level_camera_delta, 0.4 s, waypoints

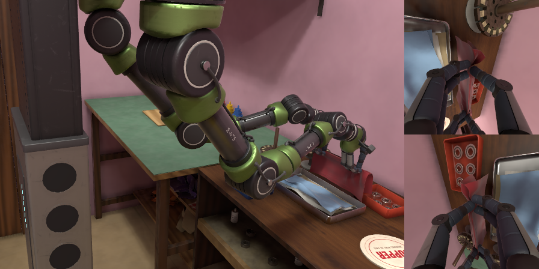R 541 510 1161, 41 88 23, -77 47 -43, 0, tips 0 -2 144, 12 8 146, -12 10 146. L 465 509 1297, 41 88 23, 77 -47 43, 0, tips 0 5 145, 12 -10 146, -12 -11 147. Base. Camera 1445, 2 35 94, 100 -6 0

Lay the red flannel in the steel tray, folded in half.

R414541452497500507500t500518489i500485493m500486494 L412541452496500508500t500480489i500516494m500519492 B500500500
